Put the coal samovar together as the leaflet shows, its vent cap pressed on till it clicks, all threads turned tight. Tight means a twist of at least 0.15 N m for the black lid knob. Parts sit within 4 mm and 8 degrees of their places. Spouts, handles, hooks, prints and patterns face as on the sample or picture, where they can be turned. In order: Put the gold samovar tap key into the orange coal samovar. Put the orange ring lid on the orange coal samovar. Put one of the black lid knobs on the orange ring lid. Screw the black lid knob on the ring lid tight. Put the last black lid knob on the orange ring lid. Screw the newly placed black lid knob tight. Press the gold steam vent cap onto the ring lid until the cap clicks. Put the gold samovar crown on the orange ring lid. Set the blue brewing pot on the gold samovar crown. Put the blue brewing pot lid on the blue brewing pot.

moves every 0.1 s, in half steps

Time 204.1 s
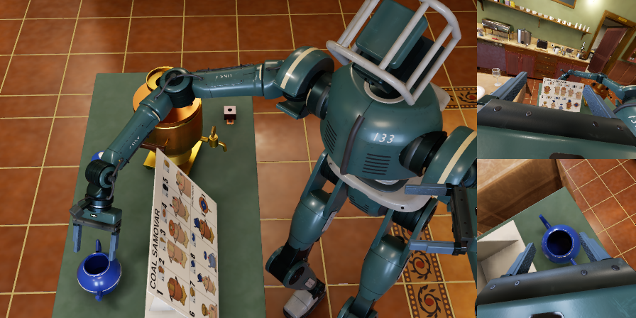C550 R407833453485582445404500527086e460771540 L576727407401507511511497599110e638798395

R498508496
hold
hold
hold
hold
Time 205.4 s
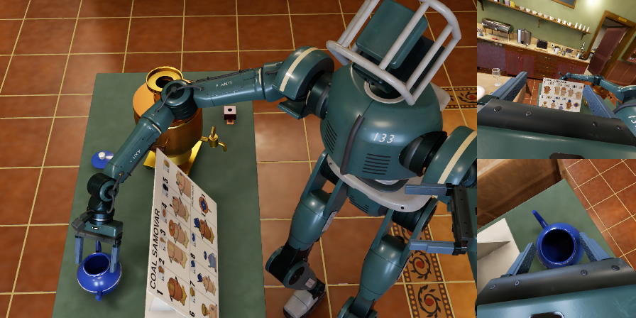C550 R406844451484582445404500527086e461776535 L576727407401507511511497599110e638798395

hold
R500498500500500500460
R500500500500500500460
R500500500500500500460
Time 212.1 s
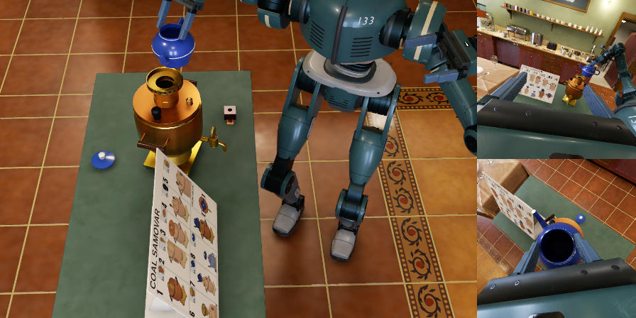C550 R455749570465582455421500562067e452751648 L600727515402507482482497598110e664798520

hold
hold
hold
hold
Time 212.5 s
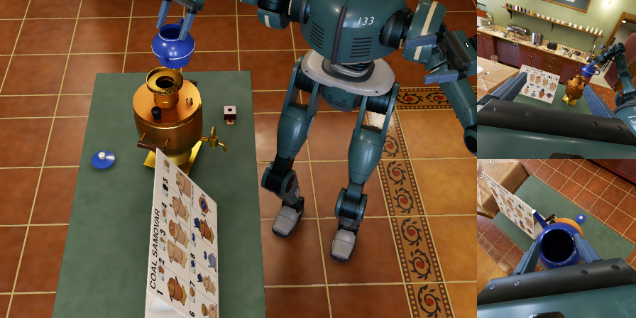C550 R455749570465582455421500562067e452751648 L600727514402507482482497598110e664798520

hold
hold
R507508507
R512518514500502500500
R509530511500504500500
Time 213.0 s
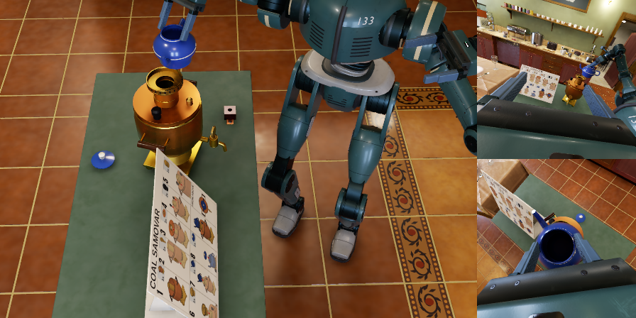C550 R456751571465582455421500562067e453752650 L600727514402507482482497598110e664798520

R502534504500504500500
R496528499
R496516496
hold
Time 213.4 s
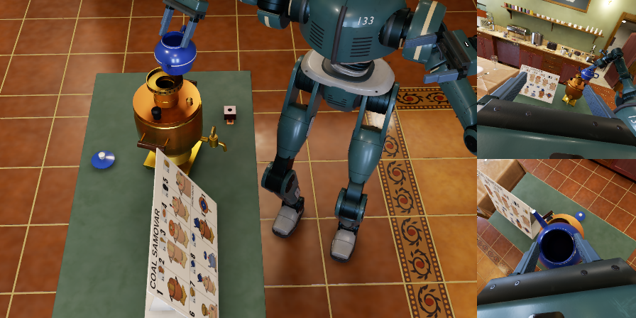C550 R456757571464582456423500563067e453755653 L600727514402507482482497598110e664798520

hold
hold
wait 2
R500490492
R498478479
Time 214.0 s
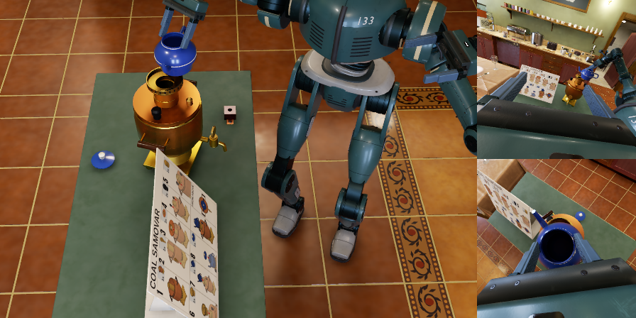C550 R456757570464582456423500563067e453754652 L600727514402507482482497598110e664798520

R494460459
R492446447
R497438451
R504438469
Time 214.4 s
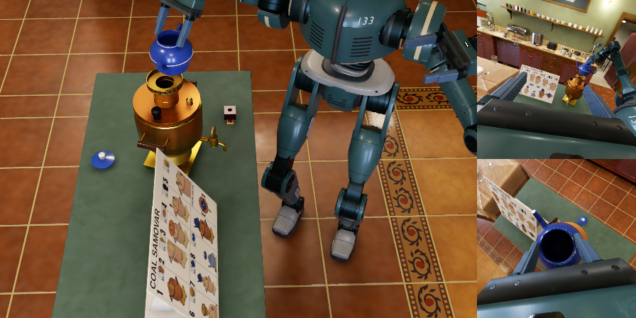C550 R454747561464582456423500563067e451747640 L600727514402507482482497598110e664798520

R516448504
R524466533
R522496550
R513524550
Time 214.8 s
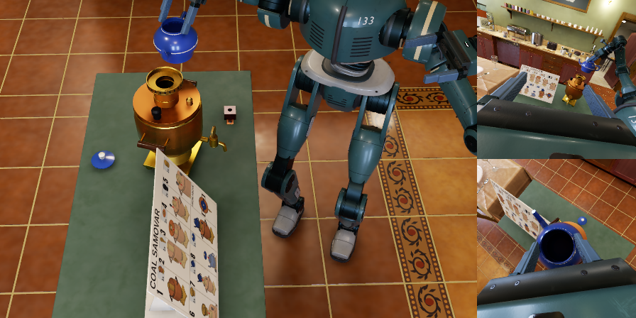C550 R458740565464582456423500563067e451745639 L600727514402507482482497598110e664798520

R500556541
R491574530
R488568519
R490550507
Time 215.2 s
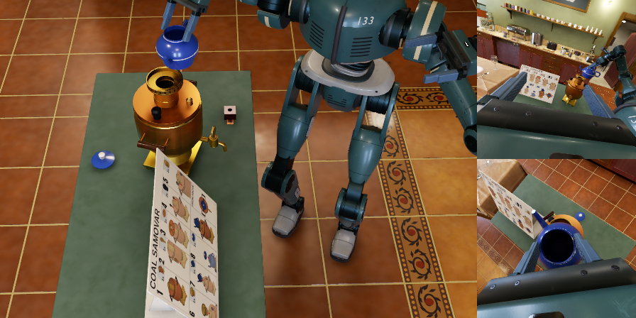C550 R457754572464582456423500563067e453753651 L600727514402507482482497598110e664798520

R493528499
R496516496
R499506499
hold
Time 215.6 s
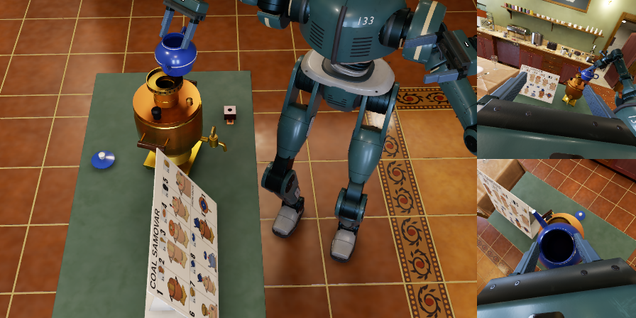C550 R456758572464582456423500563067e453755654 L600727514402507482482497598110e664798520

hold
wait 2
R510494493
R525488482
R544480467
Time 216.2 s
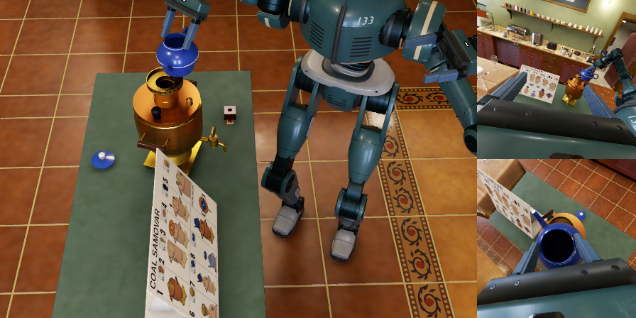C550 R457758571464582456423500563067e453754651 L600727514402507482482497598110e664798520

R558472455e488454434
R562466454
R555462461
R529458483
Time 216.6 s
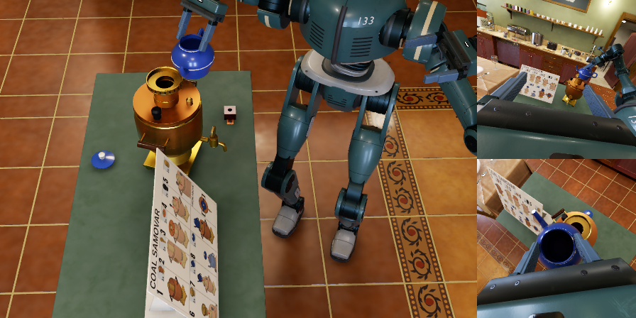C550 R470751561464582456423500563067e451744637 L600727514402507482482497598110e664798520

R502458507
R473474532
R455496546
R445526547
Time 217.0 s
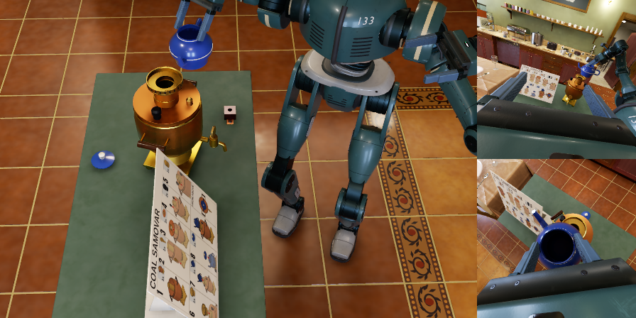C550 R466746566464582456422500563067e451745640 L600727514402507482482497598110e664798520

R448548542500502500500
R460552528
R474542514
R486526503
